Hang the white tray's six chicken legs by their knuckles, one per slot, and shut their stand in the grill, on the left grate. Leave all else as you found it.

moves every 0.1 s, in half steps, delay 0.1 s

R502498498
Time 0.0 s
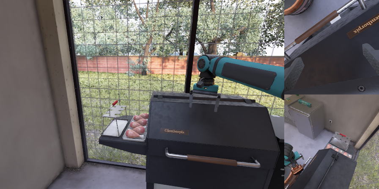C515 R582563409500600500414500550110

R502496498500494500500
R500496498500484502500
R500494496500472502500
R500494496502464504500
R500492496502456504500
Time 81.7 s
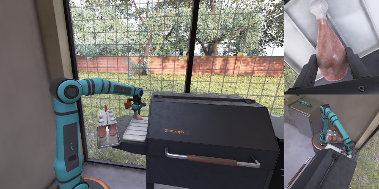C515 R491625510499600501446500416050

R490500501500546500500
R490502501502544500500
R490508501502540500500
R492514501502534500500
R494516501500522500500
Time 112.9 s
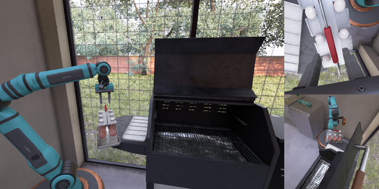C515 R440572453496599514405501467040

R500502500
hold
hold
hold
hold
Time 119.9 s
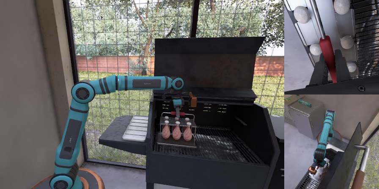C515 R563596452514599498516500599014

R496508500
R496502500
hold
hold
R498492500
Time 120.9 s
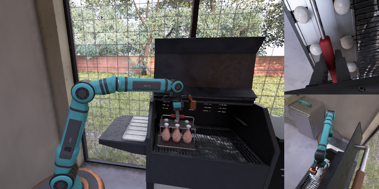C515 R563599452514599498516500599014

hold
hold
hold
hold
R496492498
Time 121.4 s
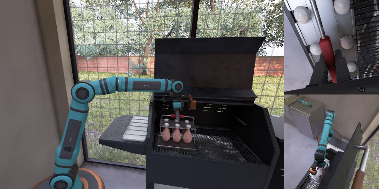C515 R563599452514599498516500599014

R496496498
hold
R498496500
hold
hold
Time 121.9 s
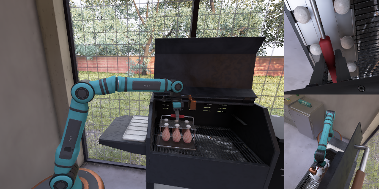C515 R563599452514599498516500599014

hold
R498504500500500500526
R498500500
R496484500
R492458501
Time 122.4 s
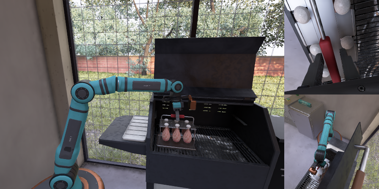C515 R563599452514599498516500599040

R484426504498500498500
R475404507495498495500
R461388515491492489500
R448386522484488484500
R439388529479486478500
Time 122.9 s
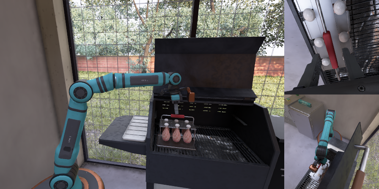C515 R560585453517598496514502599040

R434392538477484475500
R432394540477484473500
R433394542474482471503
R433394542474482471500
R433394542474482471500
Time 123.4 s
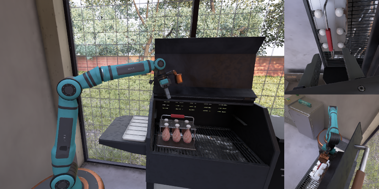C515 R546561461536592482504517598040

R431394543477482473500
R431394543477482473500
R431394543476482471500
R431394545474482471500
R431392545474482471500
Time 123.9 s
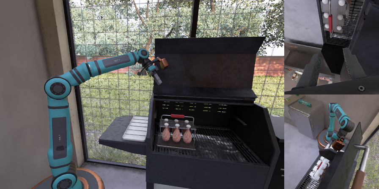C515 R532539471557578472497536593043

R433392546474482471500
R435392550476484471503
R440392554475484473500
R456392566473484473500
R473392574473484475500
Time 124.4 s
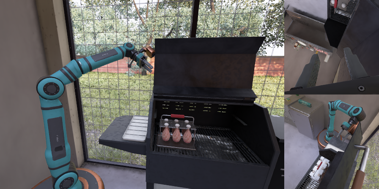C515 R517513483577555468495556583046

R494396583473486477500
R508396588472488481500
R519398590472490481500
R525398590472492481500
R534398585472492481500
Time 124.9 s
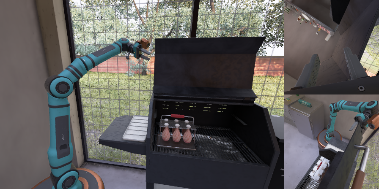C515 R516493500586537466497571570046

R547402577472492481500
R575414553474492483500
R598432529476492485500
R613454501480494488500
R611476483487496492500
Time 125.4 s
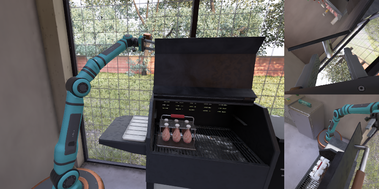C515 R528474515592520466502584555046

R588492477
R560498477
R530500484
hold
hold
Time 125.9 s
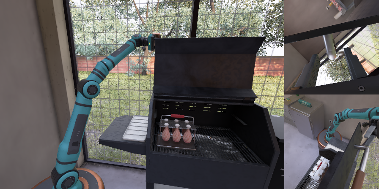C515 R546471512593515466504587550046

hold
hold
R498498496
R497498494
hold
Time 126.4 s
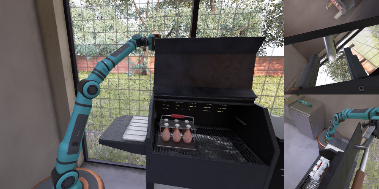C515 R546471512593515467504587550046

R497496492
hold
hold
R498498496
hold
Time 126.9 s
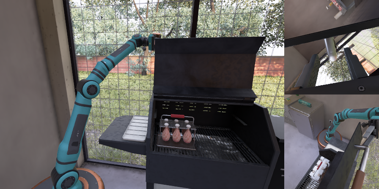C515 R546471511593515467504587550046

hold
R507496493500500500496
R519496490
R534498484
R544500481
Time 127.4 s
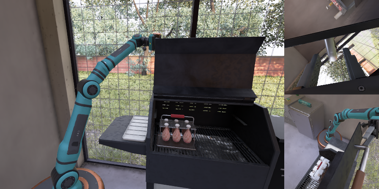C515 R548471510593515467504587550042

R548502480
R546502480
R538502481
R528500485
R517500490
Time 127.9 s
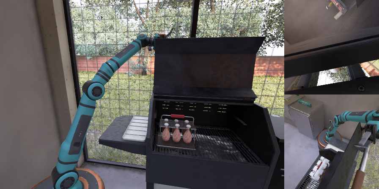C515 R557472507593515467504587550042

hold
hold
R498496496500500500476
hold
hold
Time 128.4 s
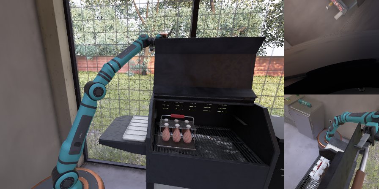C515 R559472506593515466504587550029

hold
hold
hold
R497496490502500500500
R492490467508500499500
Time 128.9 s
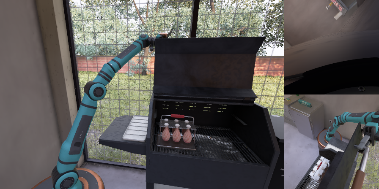C515 R560473506593515466504587550021

R488484437518502500500
R481478395531504502500
R476478368539506503500
R475484358541506503500
R477492358541506503500
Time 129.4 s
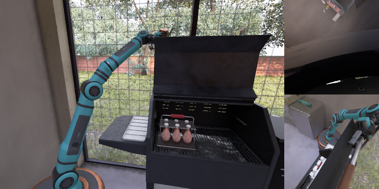C515 R557470494593520468504579562021

R477502360539506503500
R477510362539506505500
R478518364539504505500
R478526366539504503500
R478534368538502501500
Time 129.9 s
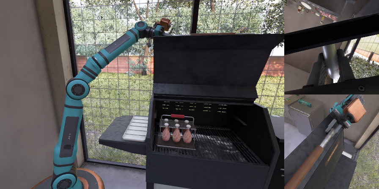C515 R552471461591532474505554584021

R479542372538504501500
R479550376538502501500
R480556382536502502500
R480564386536502502500
R481568391536502502500
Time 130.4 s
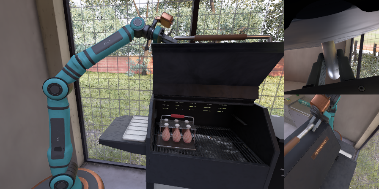C515 R548481434591539484506526596021

R482576397536502502500
R482580401536502502500
R483586407536502502500
R484592413536502500500
R485596421536500500500
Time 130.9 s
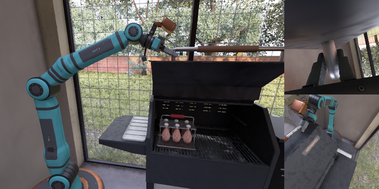C515 R544499411590542494508496600021

R485600427536500500500
R486604435536500500500
R487608441536500500500
R490610449536500500500
R491614455534500500500
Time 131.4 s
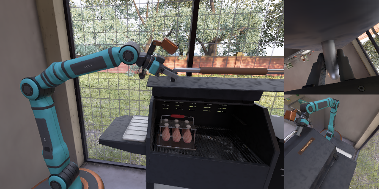C515 R542521396591542505509469595021

R492614465534500498500
R492616471534500498500
R493618479536500498500
R494620487536500498500
R495620495536500498500
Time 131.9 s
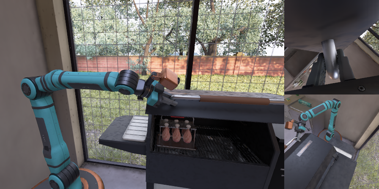C515 R540548386591538517509442581021

R498618500534500496500
R499618510534500496500
R500618516534500496500
R501618524536498496500
R502614532536498494500
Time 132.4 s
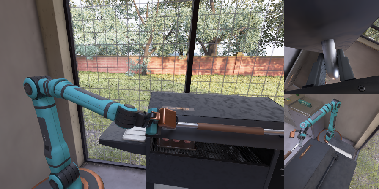C515 R540577385592530526509421560021

R503612538536498494500
R503602544534500494500
R504600552534500494500
R505598558534500494500
R505590562532500494500
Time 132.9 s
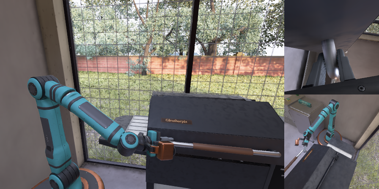C515 R541607394593517534505405532021

R505578560530498494500
R504560554524498495500
R504546548520498496500
R503528538514498496500
R501516528510500497500
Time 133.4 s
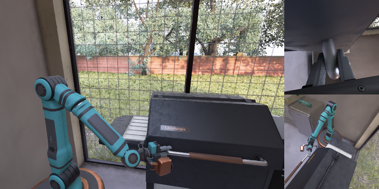C515 R543624404593507536503401512021

R500502518
R499492510
hold
hold
hold
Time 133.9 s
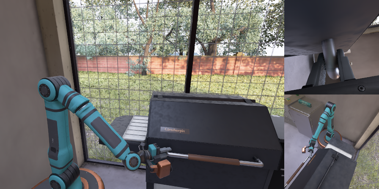C515 R543629408593505536503400506021

R499488506500498498500
R499492512502498498500
R500498516504498498500
R500498518504500498500
R500498516504500498500
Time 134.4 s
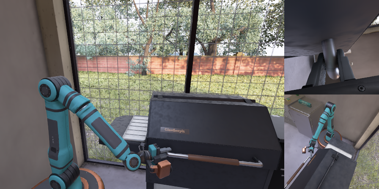C515 R544630409593504536503400504021

R500496516
R500494514502500496500
R500494514502498496500
R500492514502498496500
R499492512502498498500
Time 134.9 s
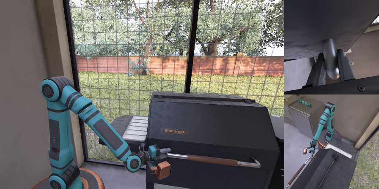C515 R544633411593502536502400500021

hold
hold
hold
R497498508500498498540
R493498507500498498540
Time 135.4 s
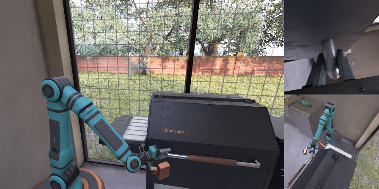C515 R544633412593502536502400500021

R475500497500500498540
R455500481500500500522
R432494468
R416490458
R411482448
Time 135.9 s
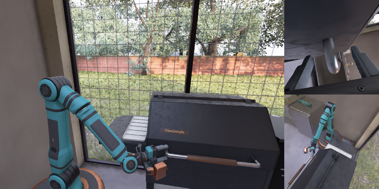C515 R538633410593501537501400500071

R410480442
R412474442
R414474442
R428478450
R443484463
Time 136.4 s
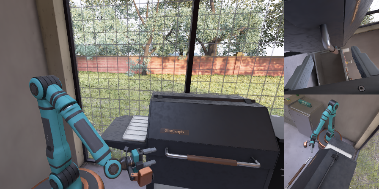C515 R519628398593501537501400500071

R467490478
hold
R496496498
hold
hold
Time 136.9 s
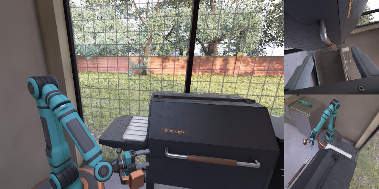C515 R512627393593501537501400500071

hold
hold
R498496504
hold
hold
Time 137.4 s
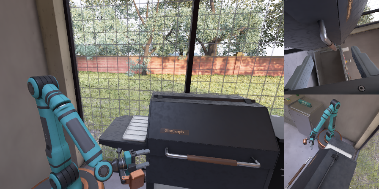C515 R512626393593501537501400500071

hold
hold
hold
R498498500
hold
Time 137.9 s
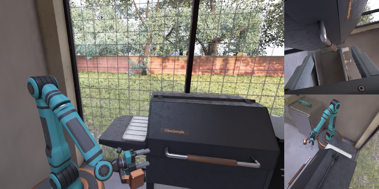C515 R512626393593501537501400500071

hold
hold
hold
hold
hold
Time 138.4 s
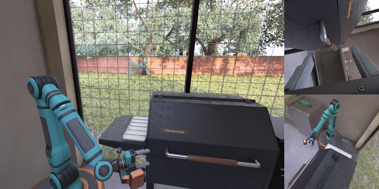C515 R512626393593501537501400500071

hold
hold
hold
hold
hold
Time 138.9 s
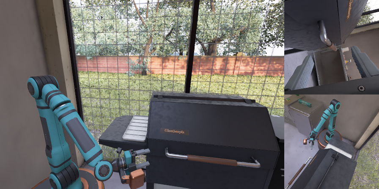C515 R512626393593501537501400500071

hold
hold
hold
hold
hold
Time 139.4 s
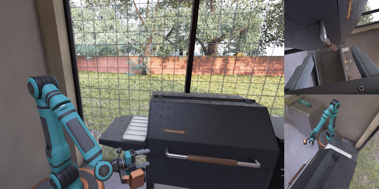C515 R512626393593501537501400500071

done
